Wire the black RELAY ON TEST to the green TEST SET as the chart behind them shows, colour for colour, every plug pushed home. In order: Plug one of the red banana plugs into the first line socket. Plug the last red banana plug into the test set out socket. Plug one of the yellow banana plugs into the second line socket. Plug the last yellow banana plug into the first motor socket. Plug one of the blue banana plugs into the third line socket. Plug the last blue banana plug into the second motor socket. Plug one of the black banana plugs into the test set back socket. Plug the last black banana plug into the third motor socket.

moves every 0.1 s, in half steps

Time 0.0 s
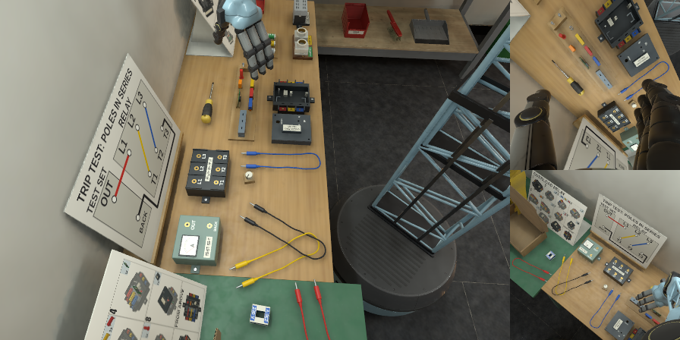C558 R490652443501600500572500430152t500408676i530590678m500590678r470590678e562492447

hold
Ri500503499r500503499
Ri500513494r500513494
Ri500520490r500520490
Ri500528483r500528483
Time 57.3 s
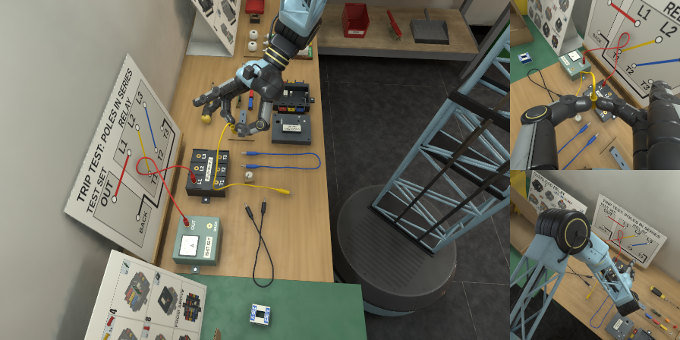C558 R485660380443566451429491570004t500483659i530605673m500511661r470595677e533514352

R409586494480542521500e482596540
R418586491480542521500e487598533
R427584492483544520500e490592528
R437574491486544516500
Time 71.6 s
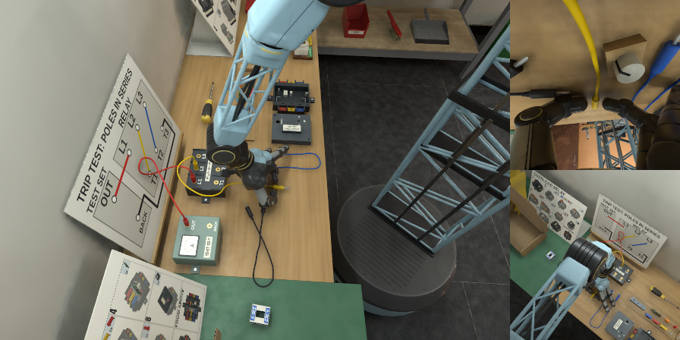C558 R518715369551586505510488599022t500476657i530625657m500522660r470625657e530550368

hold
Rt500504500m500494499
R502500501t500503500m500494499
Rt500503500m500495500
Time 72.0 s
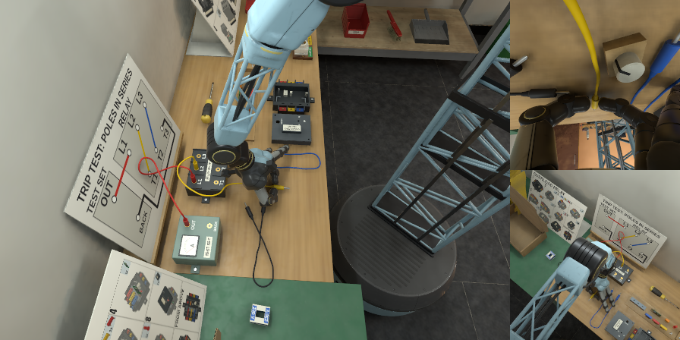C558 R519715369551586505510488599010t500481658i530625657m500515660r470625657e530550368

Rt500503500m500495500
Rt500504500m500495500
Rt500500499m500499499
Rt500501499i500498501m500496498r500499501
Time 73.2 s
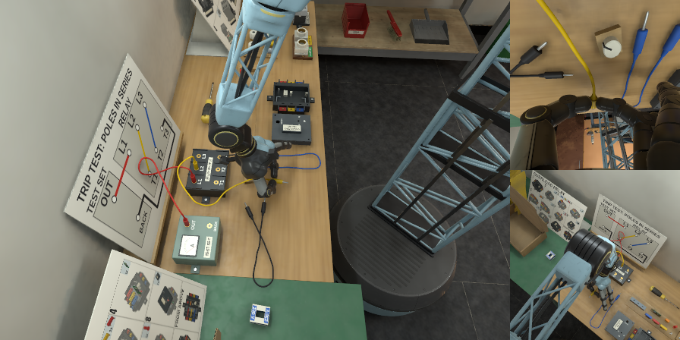C558 R516702369543590500517491598005t500483658i530609669m500511660r470611668e529532371

R472414501495524534500t500508496i500493504m500488493r500493505e512372546
R462426500498528544500i500493504m500487493r500492505
R452438499501530553500t500509495m500486492r500495503
R449452495509528556500i500498501r500499500
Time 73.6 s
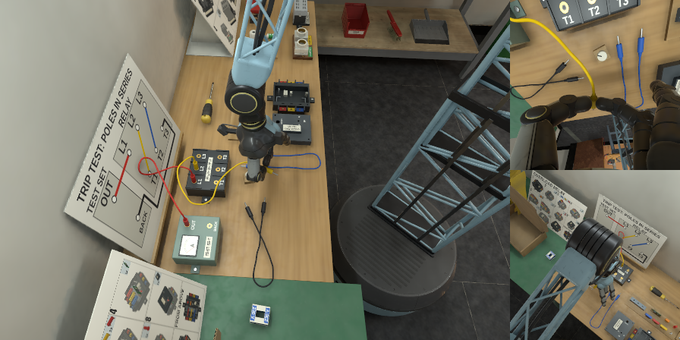C558 R508687369513599494537501593005t500483658i530601673m500511661r470603673e532508377

R447464495515526556500t500510495m500485491r500500499
R448476491520520553500t500510494i500502499m500484490
R450484492525516551500i500503498r500501499e513498367
R454488493528514548500t500511493i500504498m500483489e515516362
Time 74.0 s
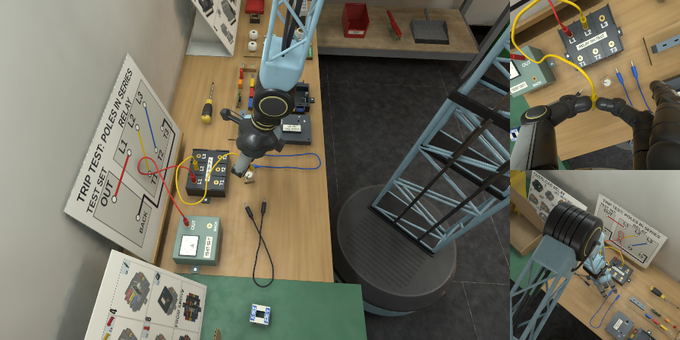C558 R497681368476597507549506587005t500483658i530602673m500511661r470603672e535500360

R451492494532512549500m500482489e518536360
R449496493538510551500t500512493i500501500m500481488e520560359
R448502493541510552500e518584373
R448508493543510553500t500513492i500498501m500480487r500499501e520612378
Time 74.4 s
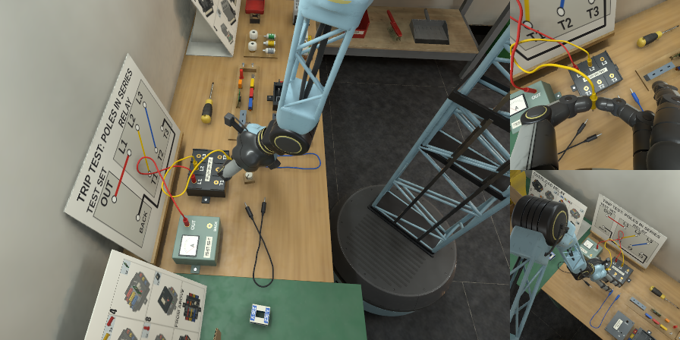C558 R485679368447579530554504584004t500483658i530604672m500511661r470604672e538510336

R451520494543512553500e521634395
R461540491537510546500i500498501m500479486r500498501e515648431
R472556495530510537500
R482560498521508526500t500514491i500498501m500478485r500497501e504626493
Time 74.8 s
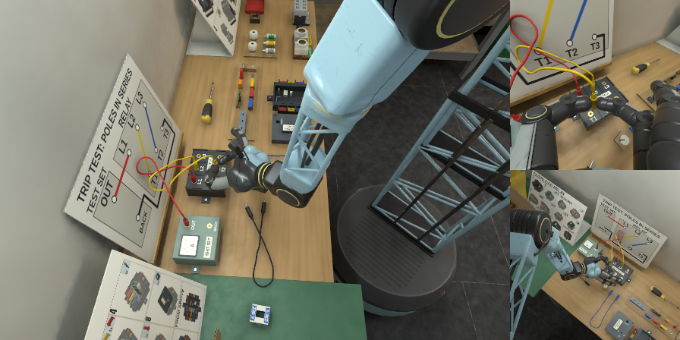C558 R476684368430550551559500581004t500483658i530602673m500511661r470602673e541536321

R491554497515504518500t500515491i500497501m500477485r500497501
R494532498t500515490i500497502m500476484r500497502
R499514497t500515491i500497502m500477485r500497502
Rt500516490i500497502m500475483r500497502
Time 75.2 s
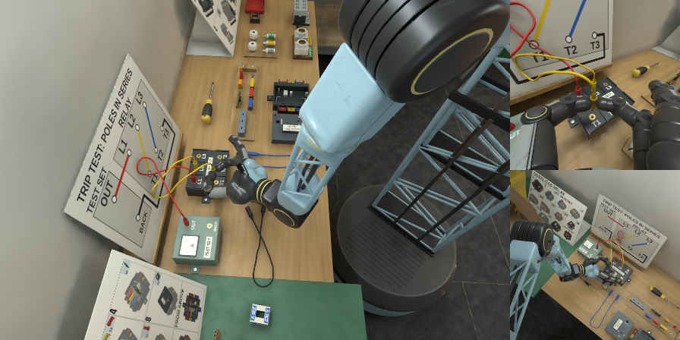C558 R475691367428541556561500579004t500483659i530599674m500511661r470599674e541548322

Rt500513492i500496502m500480487r500495502
Rt500509494i500495502m500485491r500494503
Rt500508495i500497501m500487492r500496502
Ri500498501r500499500
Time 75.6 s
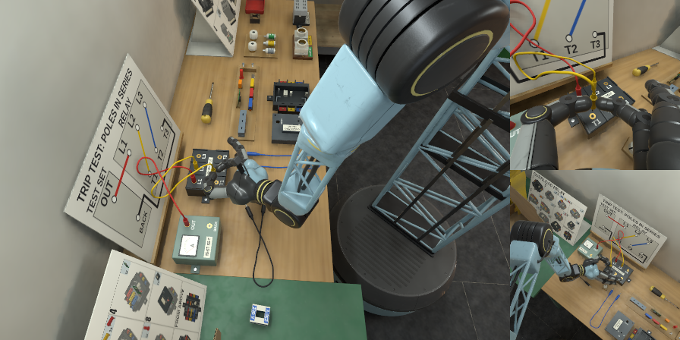C558 R475691367427541555561500580004t500483659i530594677m500511661r470593677e541549322

hold
hold
R503506499
R503512497497500501500
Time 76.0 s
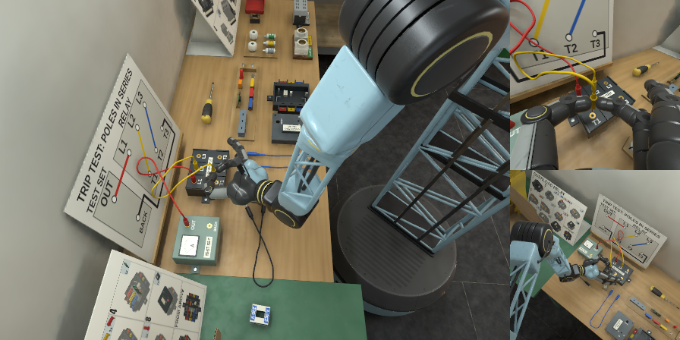C558 R475692367428541555561500580005t500483659i530594677m500511661r470593676e541549322

R503516497
R503516497498500499500
R503514499
R499512502498500499500
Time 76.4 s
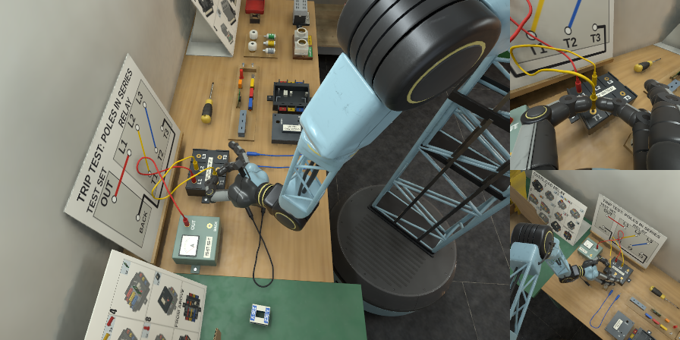C558 R475695367428542555561501579005t500483659i530594677m500511661r470593676e541552322

R497512501
R499514502
R502516501
R500516500t500510494i500501499m500485490r500501500
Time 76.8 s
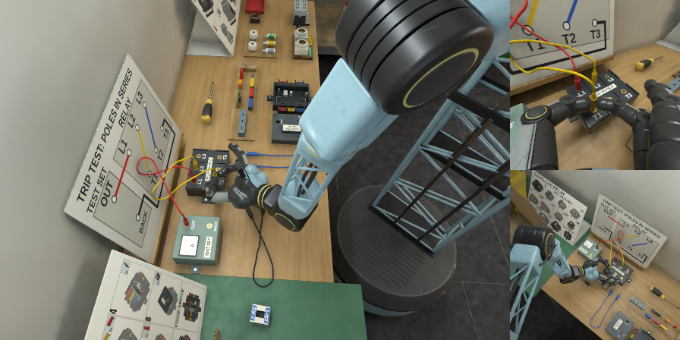C558 R475698367428542555561501579005t500483659i530594677m500511661r470593676e542554323

Rt500512493m500482489
R500506500t500513492m500480487
Rt500515491m500477485
Rt500516489m500475482
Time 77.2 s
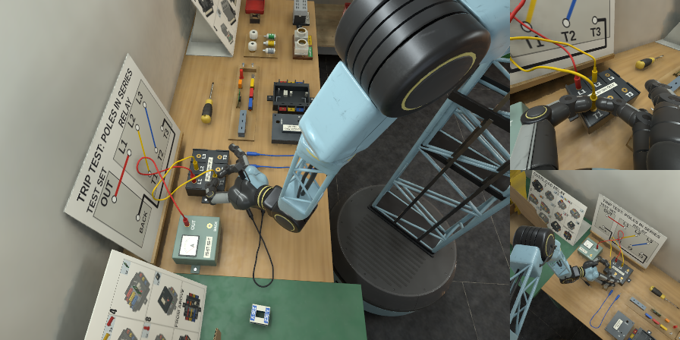C558 R475699367427542555561501579004t500483659i530595676m500511661r470594676e542556323

Rt500517489
Rm500474482
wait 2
R500502500t500509495m500486492
R500500500t500500499m500499500
Rt500499500m500501500
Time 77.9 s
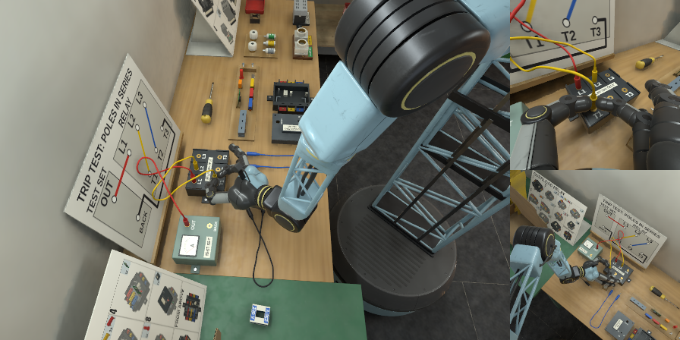C558 R475699367428542555561501579005t500483659i530595676m500511661r470594676e542555323

hold
R500498500t500498500m500502500
hold
R499492502t500496500i500502499m500504500r500502499
R497486501t500499500i500515492r500515492
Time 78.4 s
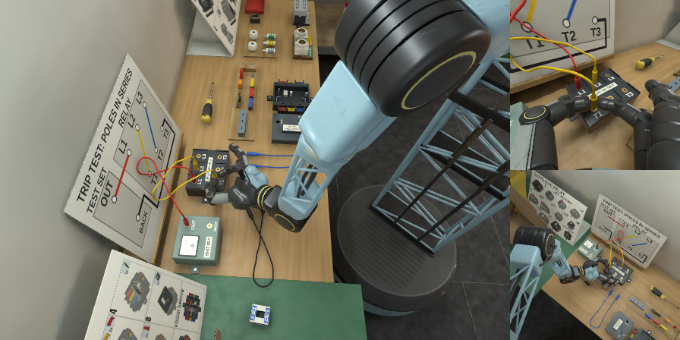C558 R475698367428542555561501579009t500481659i530595676m500513661r470594676e542555323

R495482503t500501499i500520489m500503499r500520489
R493484502i500520488m500501499r500520488
R493490502i500515489r500515489
R493496502i500510492r500511491
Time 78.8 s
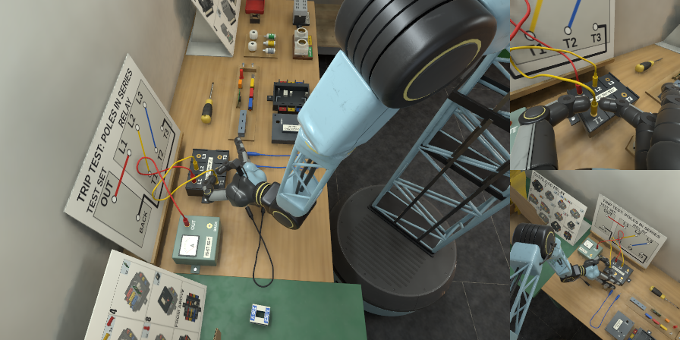C558 R474695367428542555561501579011t500481658i530617663m500516660r470617664e541552323

Rt500501500i500507494
R497500501r500504496
Rr500502498
Ri500501499
Rt500501500i500501499m500498500
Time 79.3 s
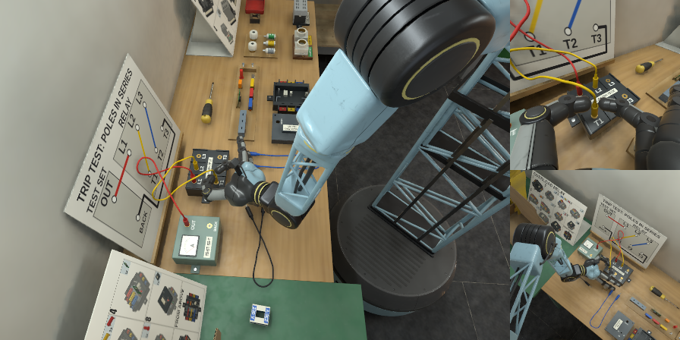C558 R473695367428542555561501579010t500482658i530624657m500516660r470624657e541552323

Rt500501500m500499500r500501500
Rt500504498i500498502m500494497r500498502
Rt500501500i500501500m500499500r500500501
Rm500499500
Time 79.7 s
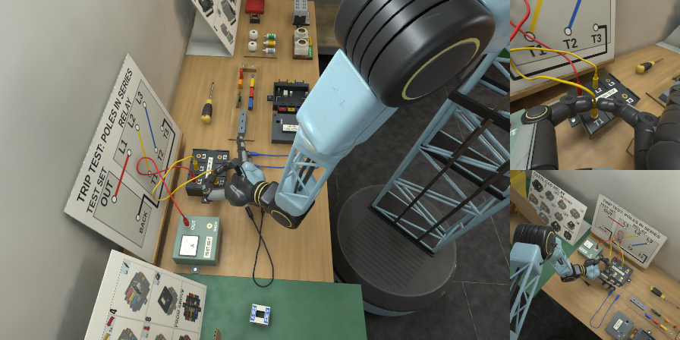C558 R473695367428542555561501579005t500484657i530625657m500512659r470623658e541552323

Rt500504498i500498502m500493497r500497502
Rt500509496i500493506m500486493r500493506
Rt500509495i500490508m500486492r500492506
Rt500506497i500491507m500491496r500492506
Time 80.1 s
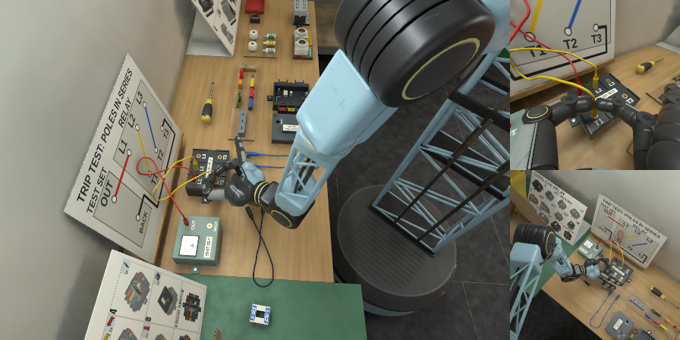C558 R473695367428542555561501579001t500485657i530617664m500510658r470617663e541552323

R502502501t500504498i500492506m500495498r500492506
R502504501t500503499i500492505m500496499r500492505
R502508501i500492505m500498499r500492505
R500512500t500502500i500495503m500498500r500492505
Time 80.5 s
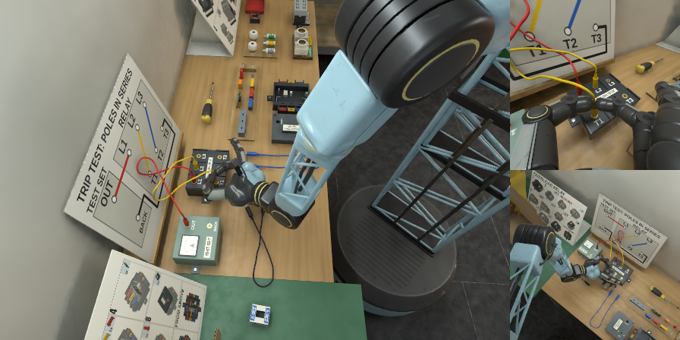C558 R473695368427542555561501579001t500485657i530607670m500510659r470607670e541552323

R500516500i500497501m500499500r500497502
R503520499t500501500i500502498r500503498
R503522499i500506496m500500501r500507495
R500520500i500509494r500509494
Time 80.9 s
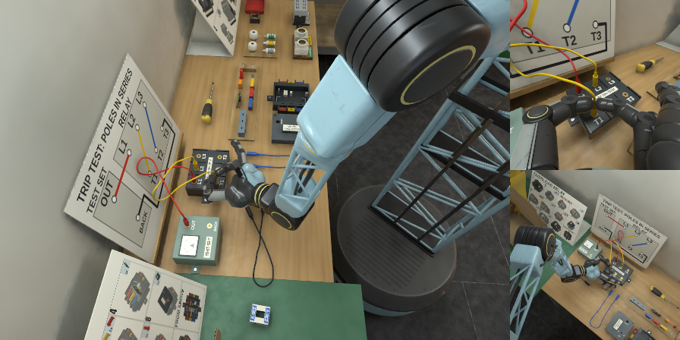C558 R473697368427541555561501579002t500485658i530610668m500511658r470609668e541554324

Ri500508495m500499501r500508495
Rt500502499i500503498m500498500r500504498
Ri500498502m500497500r500498502
Rt500503499i500493505r500493505
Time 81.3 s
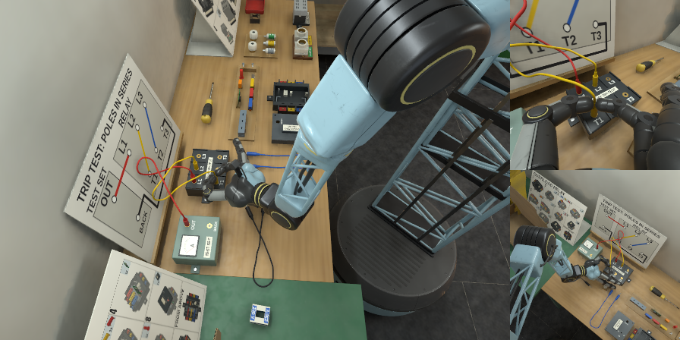C558 R473697368427542555561501579001t500486657i530613666m500511658r470614666e541554324

Ri500492505m500495500r500493505
Ri500492505m500495499r500493505
Ri500492505r500493504
Ri500492505r500495503
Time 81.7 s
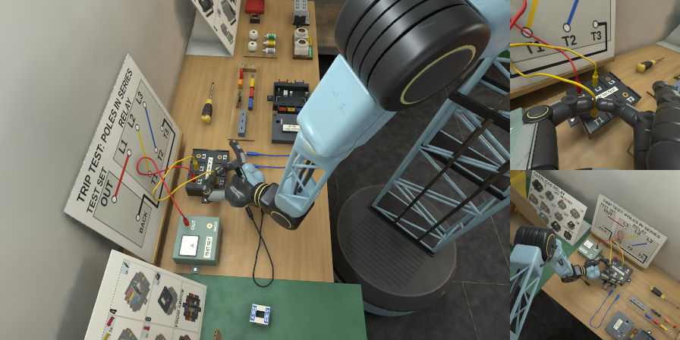C558 R473697368427542555561501579001t500486657i530604672m500511658r470605672e541554324

Rr500498501
R501512498t500500499i500503498m500499500r500506497
R501508498t500495501i500514491m500506502r500514490
R501504498t500491502i500516490m500511503r500517487
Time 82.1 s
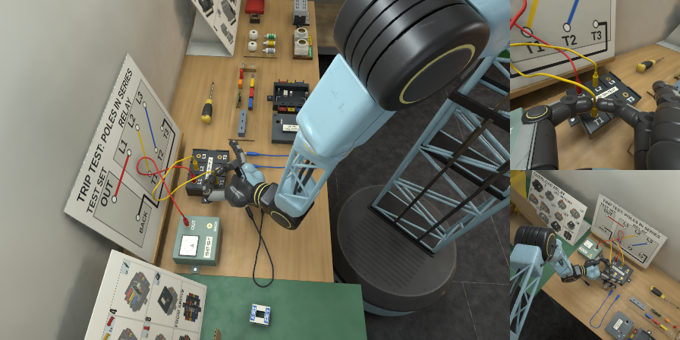C558 R473697368428542555561501580004t500484657i530608669m500512657r470612667e541554324

R500502500t500490502i500516489m500512503
R500500500t500494500i500513489m500512503r500510491
Rm500507502
Rm500501500r500507494
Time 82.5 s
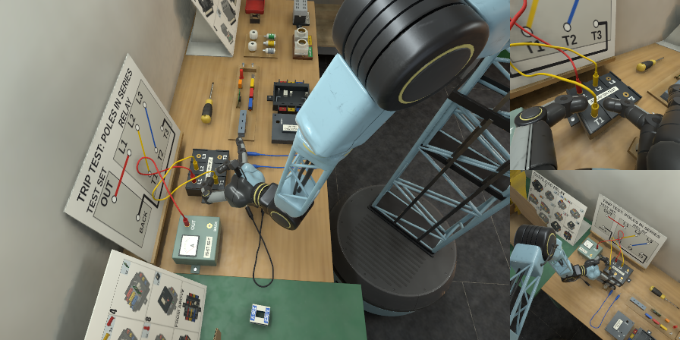C558 R473697368428542555561501579023t500477658i530623658m500524660r470618663e541554324

Rr500507494
hold
Rm500499500r500505496
R503498499
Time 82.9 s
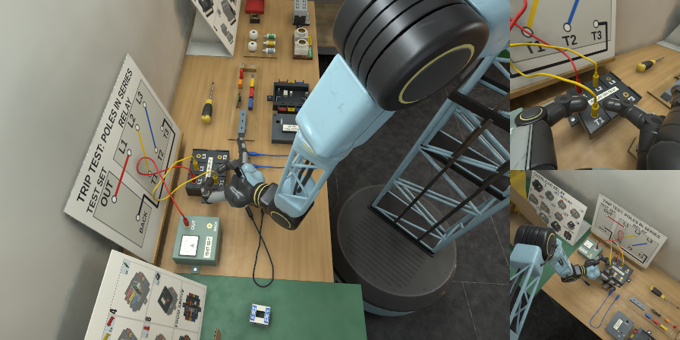C558 R473697368428542555561501579023t500476658i530624657m500522660r470623658e541554324

R517490487
R530480472
R536474455
R536470445503500499500
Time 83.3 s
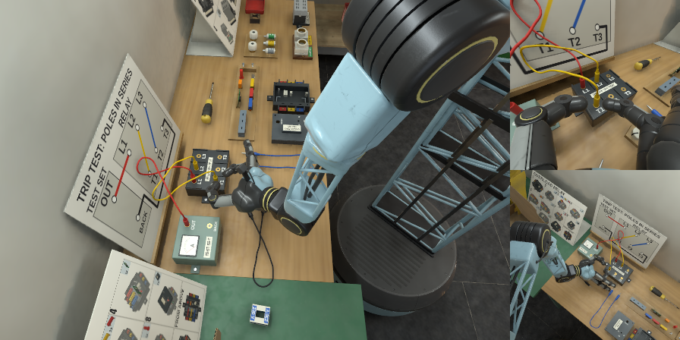C558 R479693361427542554560501580022t500476658i530624657m500522660r470625657e542550320

R531452441509494492500
R528436448517486482500
R522422480527472471500
R516420514538462462500e518402470
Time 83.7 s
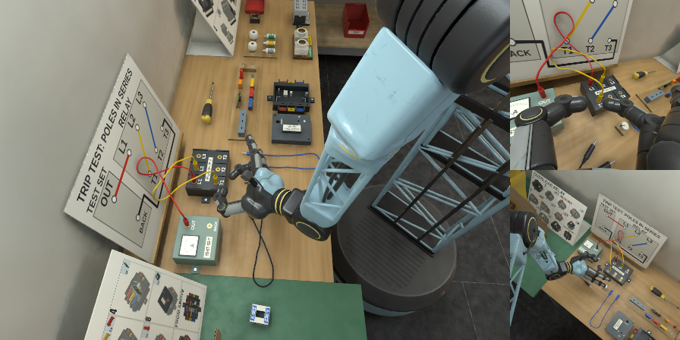C558 R484679354426545550547481586022t500476658i530624656m500522660r470625657e545536312

R513436536543454460500
R514458539545452460500
R516474539544450462500
R514484539546450465500
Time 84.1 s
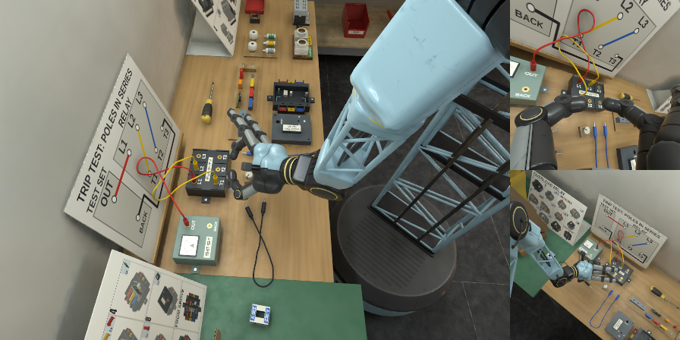C558 R487671361424552539506445584022t500476658i530624656m500522660r470625657e549523308

R514490539546450465500
R514494539543448466500
R514496539543448468500
R514498539544446469500
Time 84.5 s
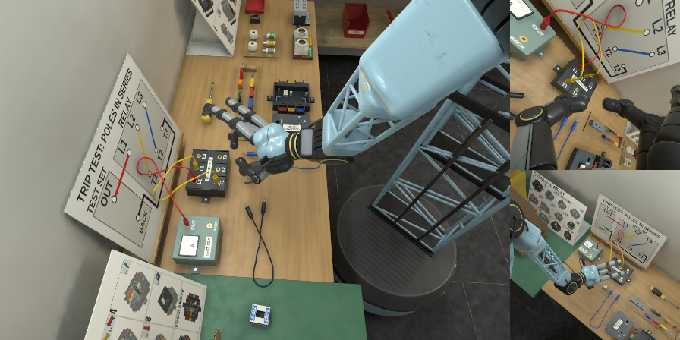C558 R490670369425559529463426556022t500476658i530624656m500522660r470625657e551522305

R514500539544446471500
R514500539543444472500
R516500539542444474500e507528485
R516500539544442477500e511538479
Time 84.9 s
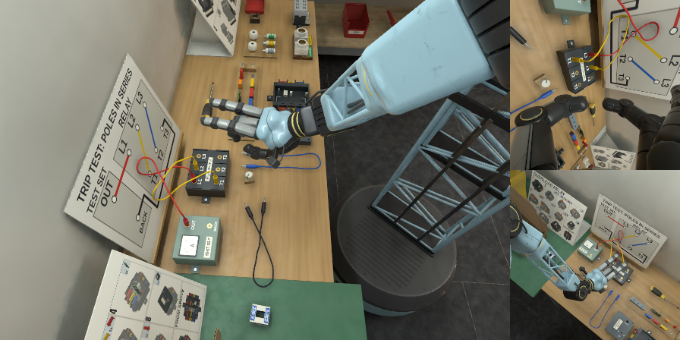C558 R493670377428567519434426510022t500476658i530624656m500522660r470625657e552526302

R514498539542440481500e508540484
R514500539540440482500
R514498541539440484500e508556490
R516502541539438484500e510568489
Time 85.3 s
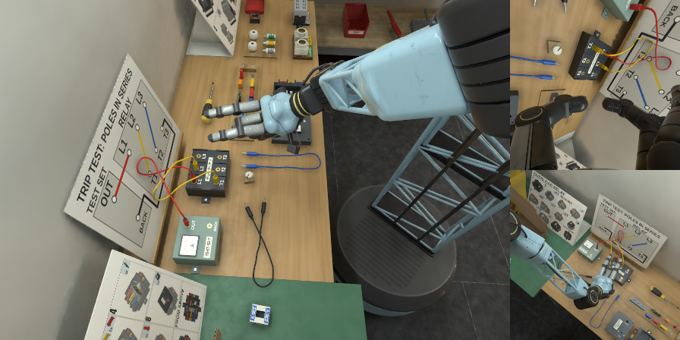C558 R496670384431572508432439459022t500476658i530624656m500522660r470625657e554536299

R514502539539436486500e511578491
R514506539536436487500e510582497
R514516541536436487500e513594500
R512528540536436487500e517608506
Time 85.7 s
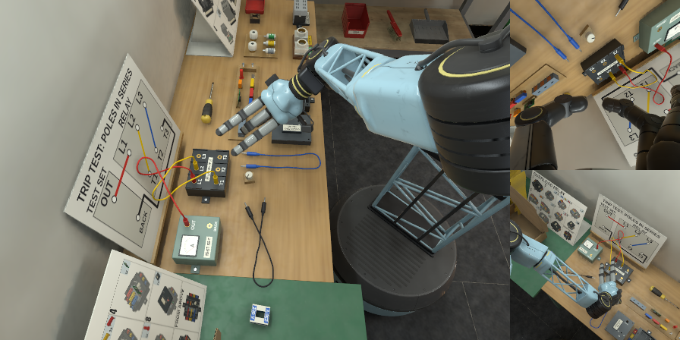C558 R499672392438578498456463419022t500476658i530624656m500522660r470625657e556553298

R511544535533438490500
R511556531528446493500
R511570525520458496500
R507574517515470499500e522590522
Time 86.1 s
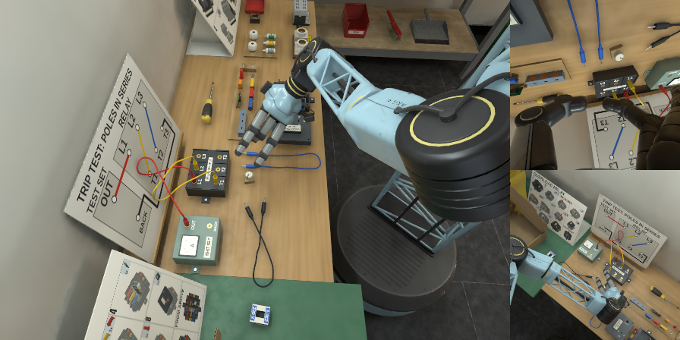C558 R501685398444582491487481403022t500476658i530624656m500522660r470625657e560575301

R506576513511478499500e513570525
R505574510508482501500e490534535
R503564510506486500500e471504541
R502548507504488499500e470492538
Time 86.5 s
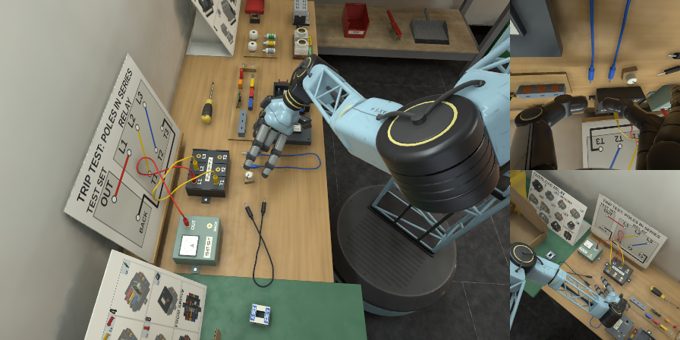C558 R502699400445583489499487401022t500476658i530624656m500522660r470625657e559584308

R501526503e482492523
Re493496508
hold
hold
